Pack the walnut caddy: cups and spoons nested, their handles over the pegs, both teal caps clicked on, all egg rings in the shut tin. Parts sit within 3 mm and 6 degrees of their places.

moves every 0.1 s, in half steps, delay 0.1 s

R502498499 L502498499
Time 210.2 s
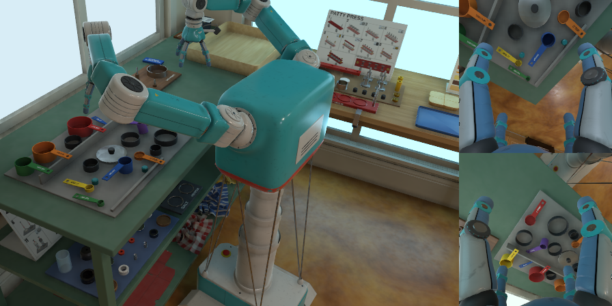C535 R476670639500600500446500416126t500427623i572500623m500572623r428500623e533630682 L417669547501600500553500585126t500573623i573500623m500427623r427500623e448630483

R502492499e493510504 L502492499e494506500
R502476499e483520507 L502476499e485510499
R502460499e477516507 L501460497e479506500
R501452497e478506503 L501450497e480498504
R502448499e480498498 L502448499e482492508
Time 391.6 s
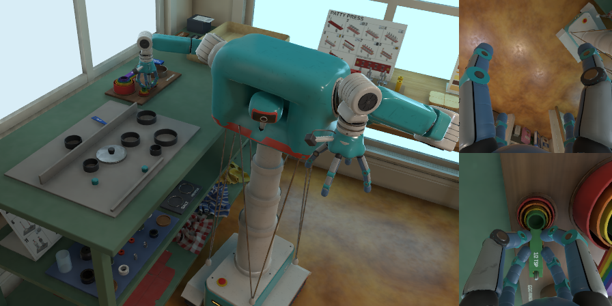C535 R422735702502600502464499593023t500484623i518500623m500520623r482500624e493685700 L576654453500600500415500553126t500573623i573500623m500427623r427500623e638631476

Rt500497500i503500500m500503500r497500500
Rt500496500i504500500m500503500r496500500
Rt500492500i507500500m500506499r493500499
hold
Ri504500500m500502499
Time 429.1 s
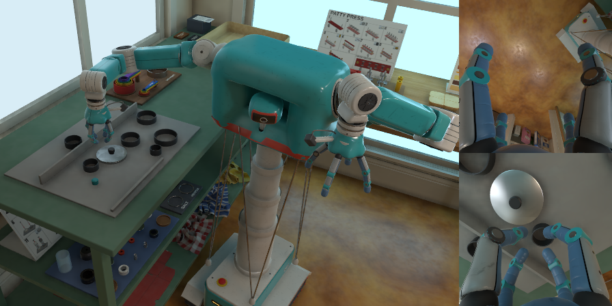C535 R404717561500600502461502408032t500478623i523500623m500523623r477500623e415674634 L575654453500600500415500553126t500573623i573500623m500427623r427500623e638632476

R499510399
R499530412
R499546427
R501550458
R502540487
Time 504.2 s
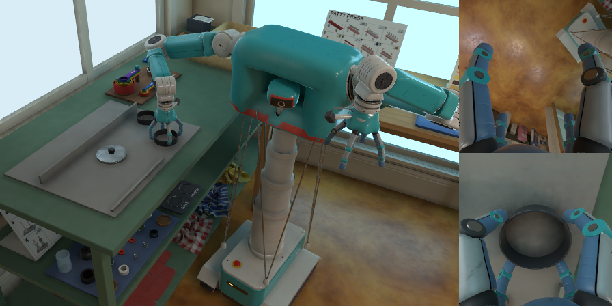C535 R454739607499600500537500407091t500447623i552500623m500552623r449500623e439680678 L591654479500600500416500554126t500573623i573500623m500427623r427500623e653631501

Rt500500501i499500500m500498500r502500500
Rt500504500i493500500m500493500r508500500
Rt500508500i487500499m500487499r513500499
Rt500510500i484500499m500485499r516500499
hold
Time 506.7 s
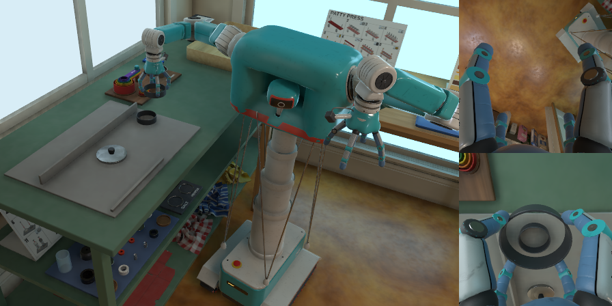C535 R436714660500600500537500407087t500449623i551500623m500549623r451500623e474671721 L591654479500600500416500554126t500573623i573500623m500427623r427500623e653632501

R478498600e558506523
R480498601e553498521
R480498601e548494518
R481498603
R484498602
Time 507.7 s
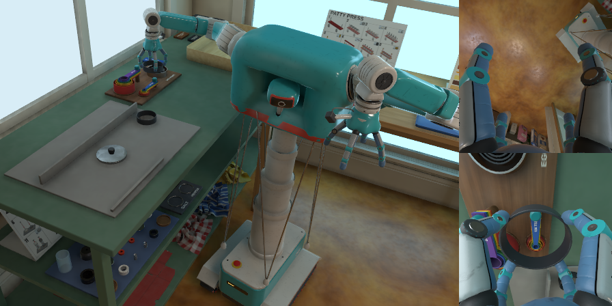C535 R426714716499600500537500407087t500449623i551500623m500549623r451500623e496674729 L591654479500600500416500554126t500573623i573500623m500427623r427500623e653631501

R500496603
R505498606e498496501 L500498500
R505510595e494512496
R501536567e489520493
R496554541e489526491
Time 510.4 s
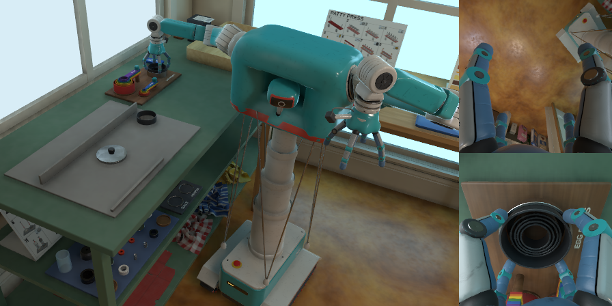C535 R425733749500600501537501407092t500446623i553500623m500551623r448500623e494680726 L591654479500600500416500554126t500573623i573500623m500427623r427500623e653631501

Rt500499500
Rm500502500
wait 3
R501478502t500501500i499500500m500499500r501500500
R501454497t500505500i493500500m500493500r507500500
R501430485t500502500i498500500m500498500r502500500
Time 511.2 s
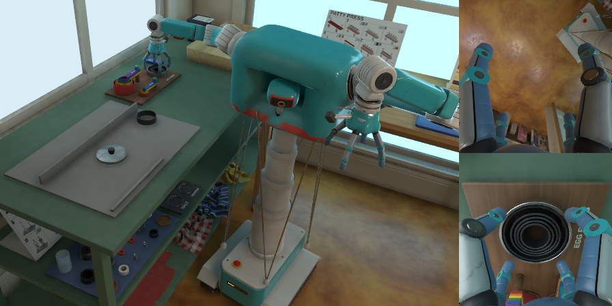C535 R425732749500600501537501407097t500445623i556500623m500555623r445500623e494680726 L591654479500600500416500554126t500573623i573500623m500427623r427500623e653631501

R503418470t500504500i494500500m500495500r505500500 L500498500
R502430441t500499500i501500500m500502500r498500500
R504452415
R505476399t500499500r498500500
R506492395m500501500
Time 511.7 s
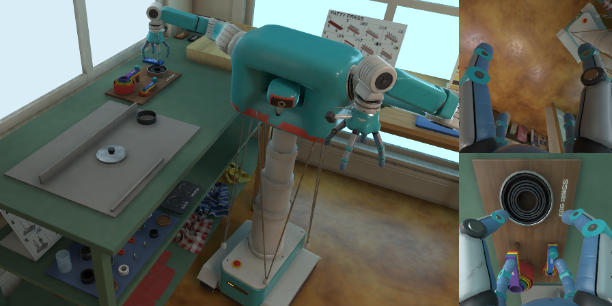C535 R426714736499600501537501407091t500447623i552500623m500552623r448500623e497674729 L591654479500600500416500554126t500573623i573500623m500427623r427500623e653631501

R505498393
R504498394
R504498396
R504500394e468522485
R504498394e463504489
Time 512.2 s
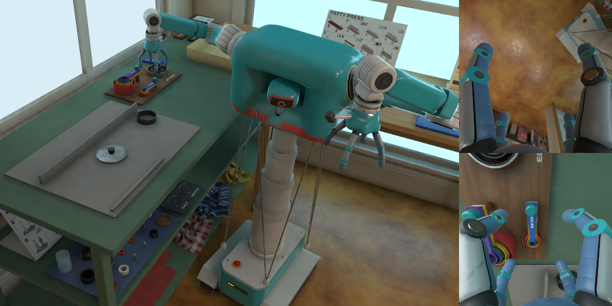C535 R427714707499600501537502407092t500447623i553500623m500553623r447500623e494679727 L591654479500600500416500554126t500573623i573500623m500427623r427500623e653631501

R504498396e460488492
R506498395e451490486
R505498393e444484484
R505498393497500499500e434470479
R506500395e430476472
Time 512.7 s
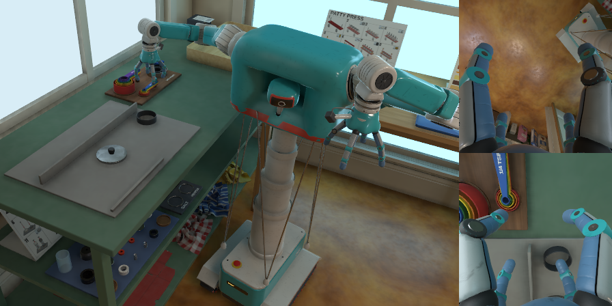C535 R428714677499600501537501407092t500447623i553500623m500553623r447500623e482677723 L591654479500600500416500554126t500573623i573500623m500427623r427500623e653631501

R504502396
R503506398e426474459
R504526408e432460459
R505546423
R504550453
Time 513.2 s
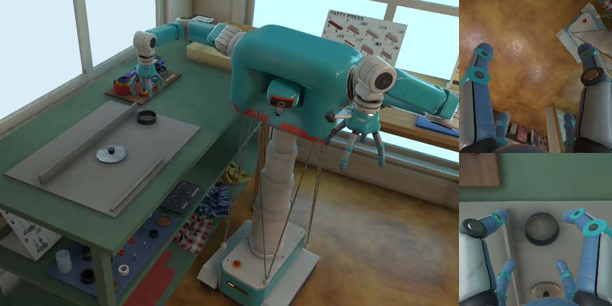C535 R430717649500600501537501407092t500447623i553500623m500553623r447500623e462669713 L591654479500600500416500554126t500573623i573500623m500427623r427500623e653631501

R500544481
R499526498
hold
R501498502500500500500
hold
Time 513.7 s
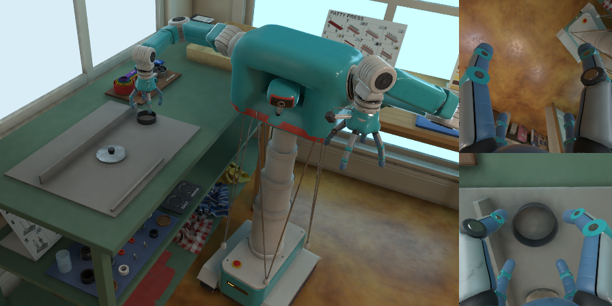C535 R430726643500600500537500407092t500447623i553500623m500553623r447500623e458669709 L591654479500600500416500554126t500573623i573500623m500427623r427500623e653631501

R500502500
R499518498
R497536499
R497540499
R498538501
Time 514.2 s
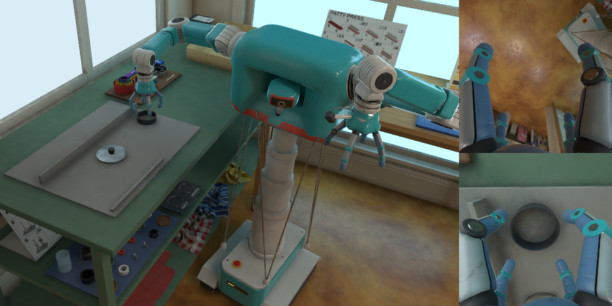C535 R430731642500600501537501407092t500447623i553500623m500553623r447500623e457671709 L591654479500600500416500554126t500573623i573500623m500427623r427500623e653631501

R500530500499500503500
R502524499
R502512499 L503498501
R500502500
hold
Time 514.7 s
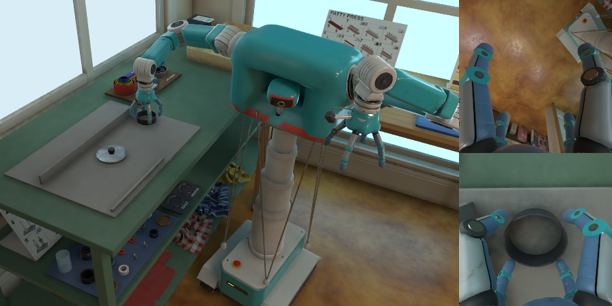C535 R430739642499600500537501407092t500447623i553500623m500553623r447500623e458674708 L591654479500600500416500554126t500573623i573500623m500427623r427500623e653631501

hold
hold
hold
R501498502
hold
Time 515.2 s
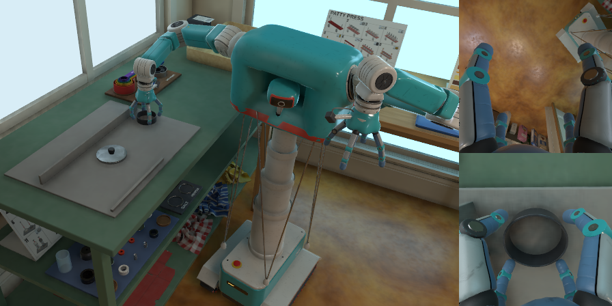C535 R430739642499600500537501407092t500447623i553500623m500553623r447500623e458674708 L591654479500600500416500554126t500573623i573500623m500427623r427500623e653631501

hold
Rt500505500i496500500m500496500r504500500
Ri495500500m500495500r505500500
Rt500505500i495500500m500495500r505500500
Ri495500500m500495500r505500500
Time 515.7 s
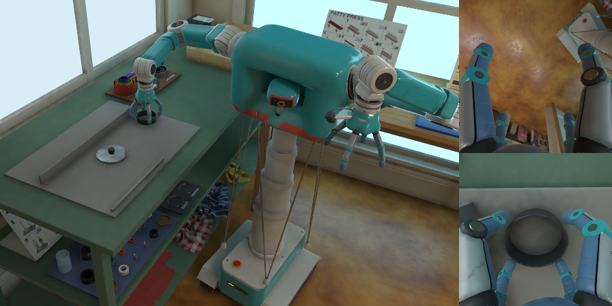C535 R430739642499600500537501407087t500450623i550500623m500550623r450500623e458674708 L591654479500600500416500554126t500573623i573500623m500427623r427500623e653631501

Ri495500500m500495500r505500500
Rt500501500i495500500m500495500r505500500
Rt500503500i499500500m500499500r501500500
hold
Rt500502500i495500500m500495500r505500500
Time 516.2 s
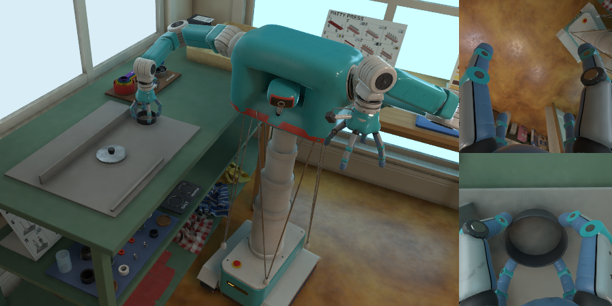C535 R430739642499600500537501407080t500453623i547500623m500546623r453500623e458674708 L591654479500600500416500554126t500573623i573500623m500427623r427500623e653631501

Rt500505499i489500499m500489499r511500499
Rt500509499i483500498m500483498r517500498
Ri484500498r516500498
R501494502m500485498r515500498
R501476502
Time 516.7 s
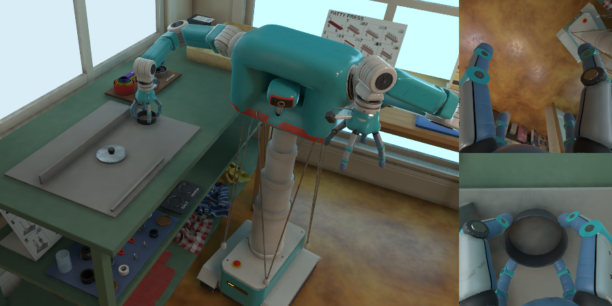C535 R430739642499600500537501407078t500454623i545500623m500545623r455500623e458674708 L591654479500600500416500554126t500573623i573500623m500427623r427500623e653631501

R501452504
R502426512
R502408525
R499412549
R497430575
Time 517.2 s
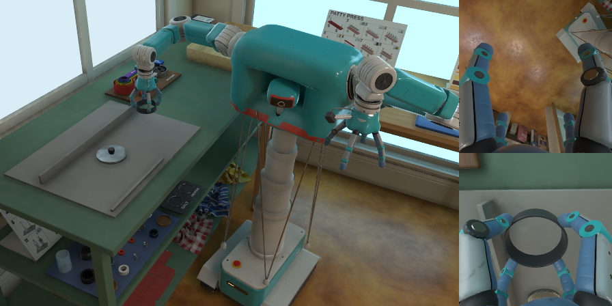C535 R430724645499600500537500407078t500454623i545500623m500545623r455500623e460668711 L591654479500600500416500554126t500573623i573500623m500427623r427500623e653631501

R497460595
R496484606
R496496611
R496498611
R496498611
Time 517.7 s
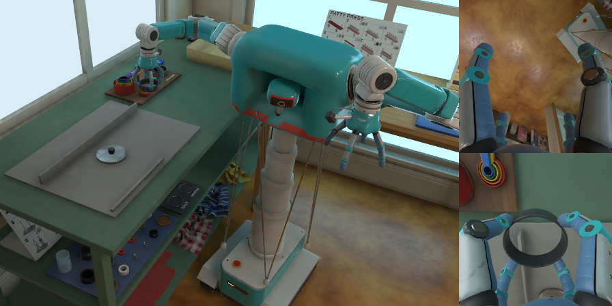C535 R428714670499600500537500407078t500454623i545500623m500545623r455500623e478670723 L591654479500600500416500554126t500573623i573500623m500427623r427500623e653631501

R495498609e558516517
R496498611e552524511
R497500608e543510509
R498500610e539496511
R495498609e528492508
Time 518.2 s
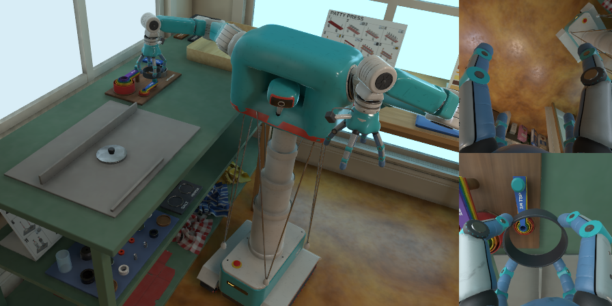C535 R427714701499600500537500407078t500454623i545500623m500545623r455500623e494673728 L591654479500600500416500554126t500573623i573500623m500427623r427500623e653631501

R496496611e517512501
R496498611e510512499
R495502609e504498501
R495506609
R496526598501500502500
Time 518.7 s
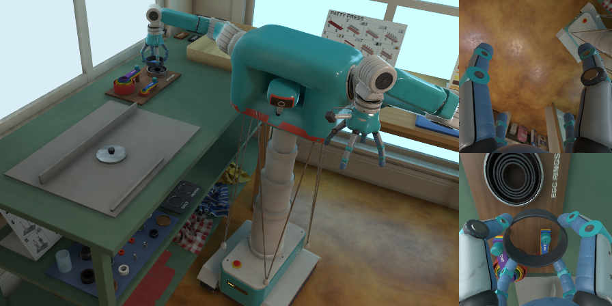C535 R426715731499600500537500407078t500454623i545500623m500545623r455500623e498673729 L591654479500600500416500554126t500573623i573500623m500427623r427500623e653631501

R497544583
R498552551
R498546520
R499526504
hold
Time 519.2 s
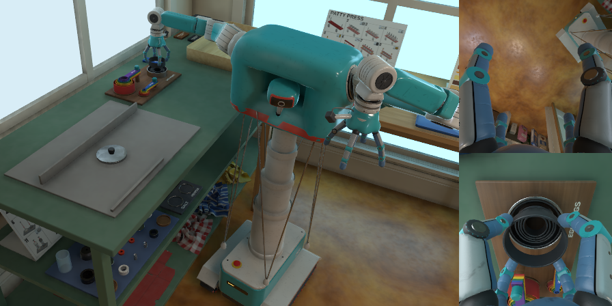C535 R425726749499600500537500407078t500454623i545500623m500545623r455500623e495675728 L591654479500600500416500554126t500573623i573500623m500427623r427500623e653631501

R500498500
hold
R500500500
R500510500
R500518500499500498500
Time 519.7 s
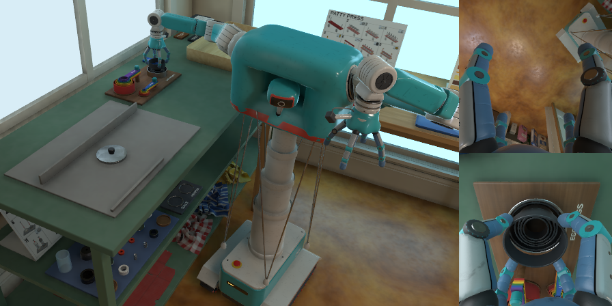C535 R425727749499600500537501407078t500454623i545500623m500545623r455500623e495676728 L591654479500600500416500554126t500573623i573500623m500427623r427500623e653631501

R500520500
R500518500
R501518502
R501516502
R500508500
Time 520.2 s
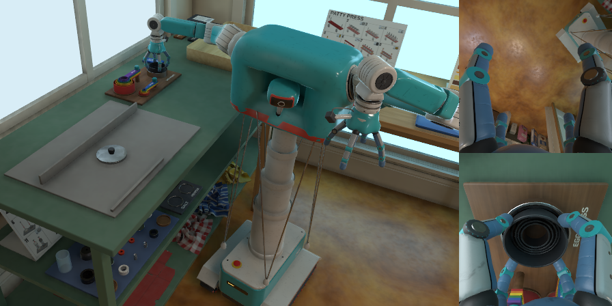C535 R425733749500600500537500407078t500454623i545500623m500545623r455500623e494678727 L591654479500600500416500554126t500573623i573500623m500427623r427500623e653631501

hold
hold
hold
Rt500506500i489500499m500489499r511500499
Rt500502500i496500500m500496500r504500500
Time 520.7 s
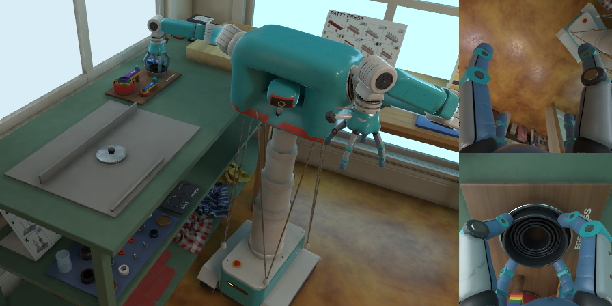C535 R425734749500600500537500407078t500454623i545500623m500545623r455500623e494679727 L591654479500600500416500554126t500573623i573500623m500427623r427500623e653631501

Rt500499500i501500500m500501500r499500500
Rt500498500i502500500m500502500r498500500
Rt500497500i504500500m500503500r497500500
Rt500497500i504500500m500504500r497500500
Ri505500500m500505500
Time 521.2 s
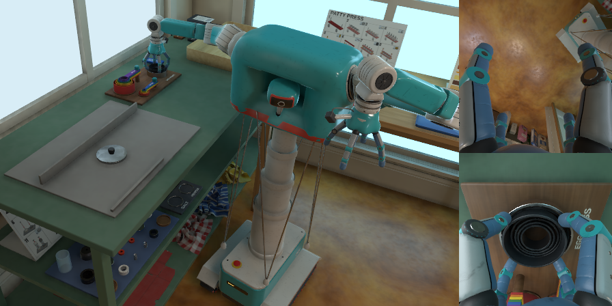C535 R425734749500600500537500407081t500451623i546500623m500546623r452500623e494679727 L591654479500600500416500554126t500573623i573500623m500427623r427500623e653631501

hold
Ri506500500m500506500
Ri507500500m500507500
Ri508500500m500508500
Ri509500500m500509500
hold
Ri510500500m500509500
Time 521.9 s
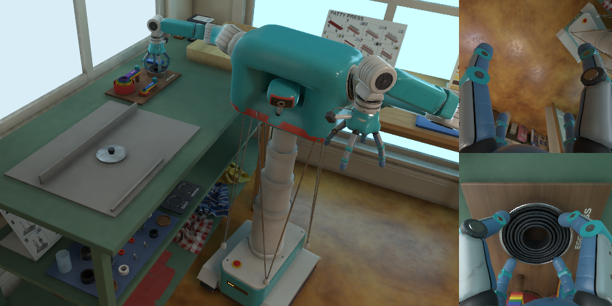C535 R425734749500600500537500407084t500449623i547500623m500547623r450500623e494679727 L591654479500600500416500554126t500573623i573500623m500427623r427500623e653631501

Rm500500499
Ri511500499m500497500
Rm500496500
R505498503t500504500i501500500m500496500r504500500
R505480503t500512500i489500500m500488500r512500500
R504458499i488500500m500488500r512500500
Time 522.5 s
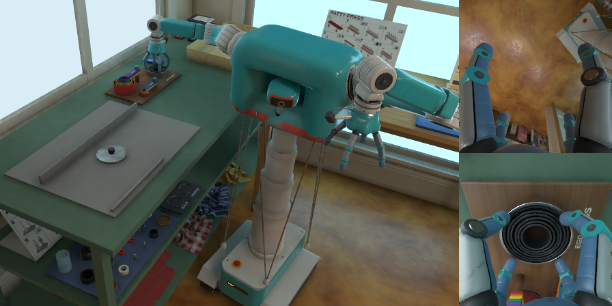C535 R425733749500600500537500407086t500451623i549500623m500550623r452500623e494678727 L591654479500600500416500554126t500573623i573500623m500427623r427500623e653631501

R498432488t500510500i488500500m500488500r512500500
R495418472t500512500i488500500m500488500r512500500
R494426443t500512500i488500500m500488500r512500500
R493448418t500513500i488500500m500488500r512500500
R490474404t500506500i495500500m500490500r505500500
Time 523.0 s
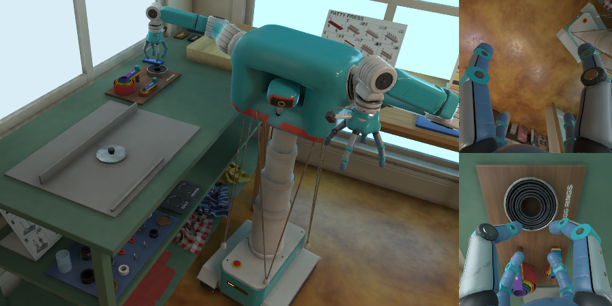C535 R425716740499600500537501407049t500470623i530500623m500532623r470500623e496672729 L591654479500600500416500554126t500573623i573500623m500427623r427500623e653631501

R490492398t500505500i495500500m500495500r505500500
R490498396499500498500t500502499i498500499m500499499r502500499
R490498396t500506498i492500498m500495498r508500498
R490498396t500501500i498500500m500498500r502500500
R490498398500500500500t500503499i496500499m500496499r504500499
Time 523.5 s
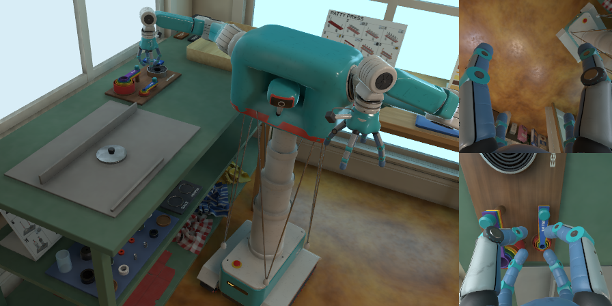C535 R422714712500600501537501407033t500478622i523500622m500524622r477500622e492674727 L591654479500600500416500554126t500573623i573500623m500427623r427500623e653631501

R490498398t500498501i502500501m500500501r498500501
R490498398
R490498396
R488498397e443482479
R490498396e440476475
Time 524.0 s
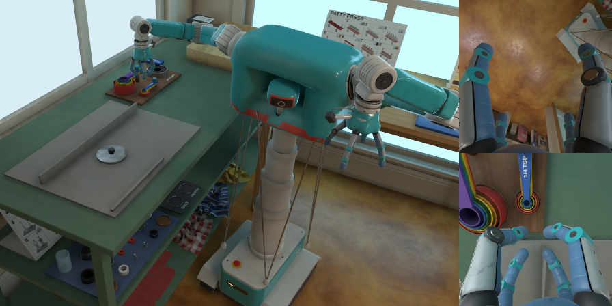C535 R419714683500600501537501407033t500477623i523500623m500524623r477500623e480676722 L591654479500600500416500554126t500573623i573500623m500427623r427500623e653631501

R492498397
R490498396
R488498397e429460456
R490496396e430444453
R492498397
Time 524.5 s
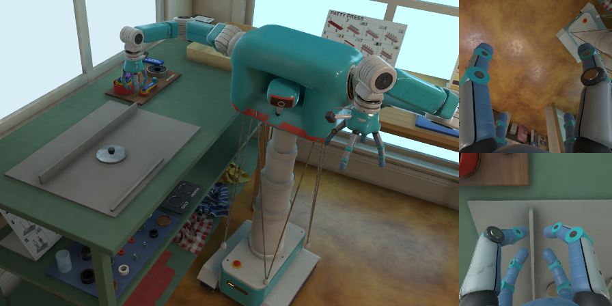C535 R416714654500600501537501407033t500477623i523500623m500524623r477500623e461669713 L591654479500600500416500554126t500573623i573500623m500427623r427500623e653631501

R490498396e435472435
R488498399e439472429
R491496406e446470429 Le500502500
R492496416499500498500
R492498423
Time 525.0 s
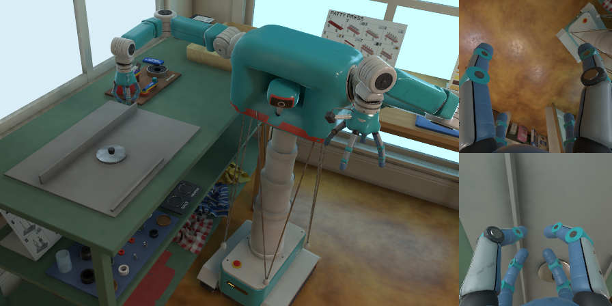C535 R413714627500600501537501407033t500477623i523500623m500524623r477500623e444658694 L591654479500600500416500554126t500573623i573500623m500427623r427500623e653631501

R489498421
R490498417
R491496408
R491496400
R490500396
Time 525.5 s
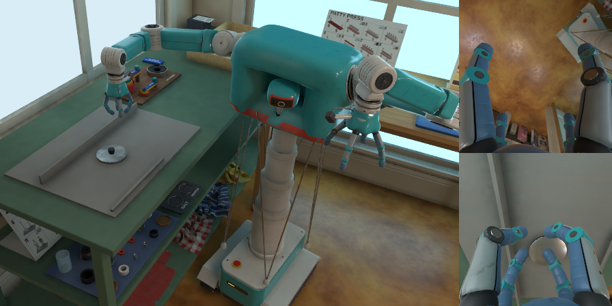C535 R411714603501600501537501407033t500477623i523500623m500524623r477500623e434666674 L591654479500600500416500554126t500573623i573500623m500427623r427500623e653631501

R490506396
R493524408
R494544424
R495550453
R498544482
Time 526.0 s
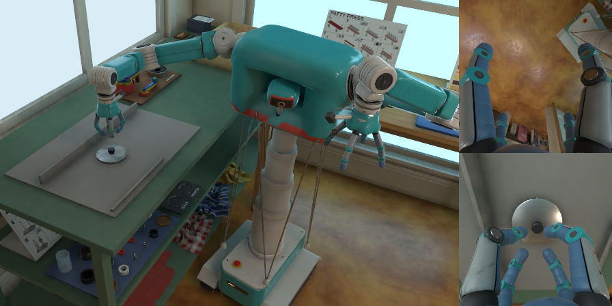C535 R409721578501600501537501407033t500477623i524500623m500524623r477500623e432676647 L591654479500600500416500554126t500573623i573500623m500427623r427500623e653631501

R501526497
hold
R501498502
hold
R501500502
R503516501498500501500
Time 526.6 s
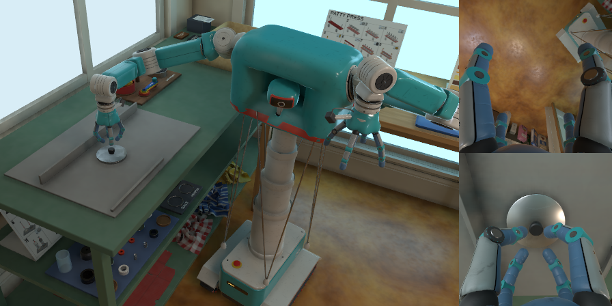C535 R408726577500600501537501407033t500477623i524500623m500524623r477500623e433679645 L591654479500600500416500554126t500573623i573500623m500427623r427500623e653631501

R502534499499500503500
R502538499
R502534499
R500530500
R501528502
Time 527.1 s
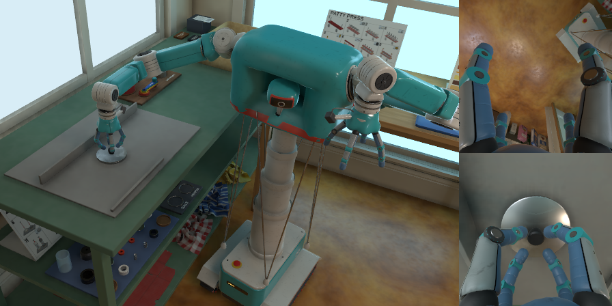C535 R409735577499600501537501407033t500477623i524500623m500524623r477500623e434683645 L591654479500600500416500554126t500573623i573500623m500427623r427500623e653631501

R501516502
hold
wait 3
Rt500505500i495500500m500495500r505500500
hold
Rt500505500i495500500r505500500
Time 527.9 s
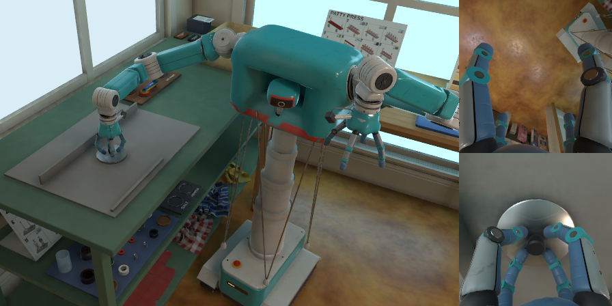C535 R409739577499600501537501407032t500478623i523500623m500523623r477500623e434685645 L591654479500600500416500554126t500573623i573500623m500427623r427500623e653631501

Rt500505500i495500500m500495500r505500500
Rt500505500i495500500m500495500r505500500
Rt500503500i495500500m500495500r505500500
Ri498500499m500498499r502500499
Rt500509495i487500493m500487493r512500493
Rt500517490i476500485m500476485r523500485
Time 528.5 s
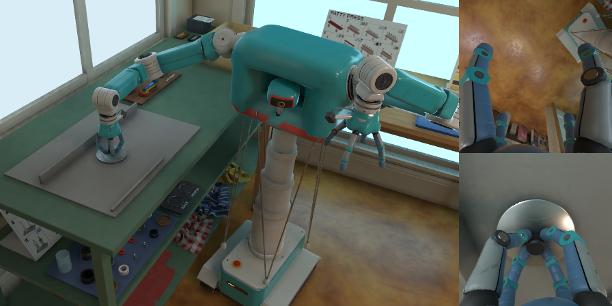C535 R409739577499600500537501407021t500483624i517500624m500518624r483500624e434685645 L591654479500600500416500554126t500573623i573500623m500427623r427500623e653631501

Rt500523485i469500478m500469478r530500478
R503488501i470500479m500470480r529500480
R503468501t500521487i471500480
R501442504m500471481r528500481
R501418510
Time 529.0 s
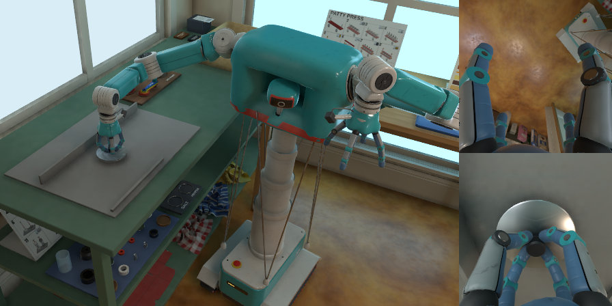C535 R409736577499600501537501407017t500486623i516500622m500516622r485500622e434684645 L591654479500600500416500554126t500573623i573500623m500427623r427500623e653631501

R504404524
R506404544
R509422566500504500500
R511454587500512500500
R512478601499516498500
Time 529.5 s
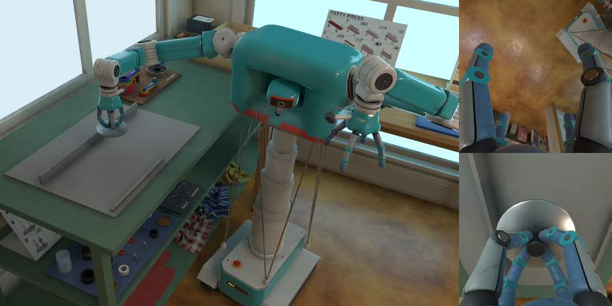C535 R410714586499600500536500407017t500486623i515500622m500516622r485500622e431673654 L591654479500600500416500554126t500573623i573500623m500427623r427500623e653631501

R511492606499514498500
R512498601500512500500
R512498589502510499500e527438584
R511496579502510499500e531424570 Le500500500
R509496573500508500500e532440559
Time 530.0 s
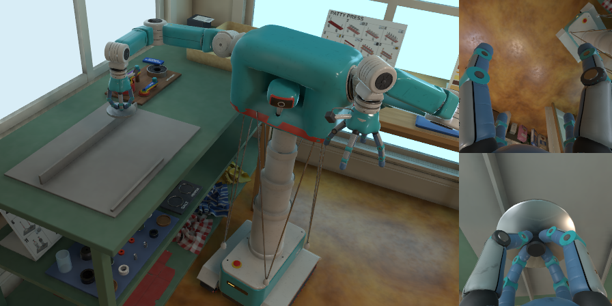C535 R412711613499600500524500403017t500486623i516500622m500516622r485500622e437661681 L591654479500600500416500554126t500573623i573500623m500427623r427500623e653632501

R509496566500506500500e533480557
R509502566501506497500e532524553 Le500504500
R509500573501508497500
R509496587500510500500
R510496604500512500500e561538571
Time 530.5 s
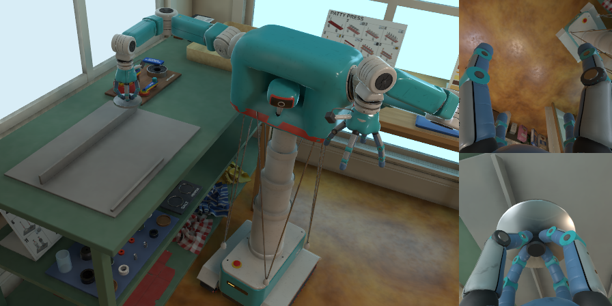C535 R414711631500600500517500401017t500486623i515500622m500516622r485500622e446658697 L591654479500600500416500554126t500573623i573500623m500427623r427500623e653631501

R512496610501512502500e569532570
R512496608503512501500
R511498606502512499500 L500498500
R511498606502512499500
R511498606500512500500
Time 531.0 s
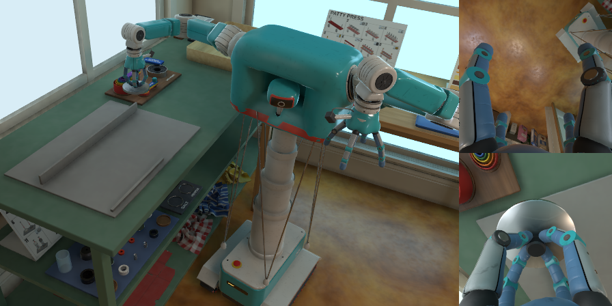C535 R417711661499600500505500400017t500486623i515500622m500516622r485500622e464667715 L591654479500600500416500554126t500573623i573500623m500427623r427500623e653631501

R510498604500512500500
R513498605502512499500e564516530
R513498605502512499500e560514525
R511498606500512500500
R511498606500512500500
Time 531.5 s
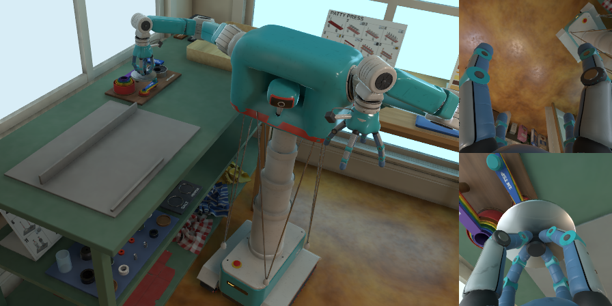C535 R421711690500600500494500400017t500486623i515500622m500516622r485500622e482672725 L591654479500600500416500554126t500573623i573500623m500427623r427500623e653631501

R511498606500512500500
R511498606501512502500
R510500604503516501500
R511512599502518499500
R510534589
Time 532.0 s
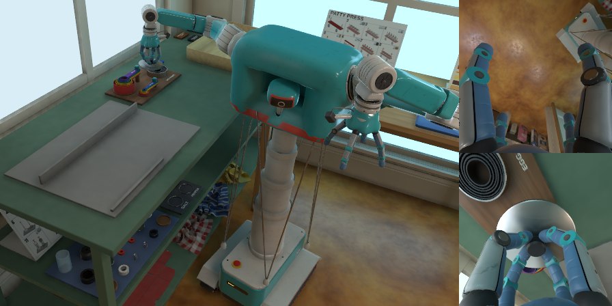C535 R423712719499600500481500402017t500486623i515500622m500516622r485500622e494671729 L591654479500600500416500554126t500573623i573500623m500427623r427500623e653631501

R508548569e511530494
R504550539e505542490
R500540513e501534491
hold
R499502498
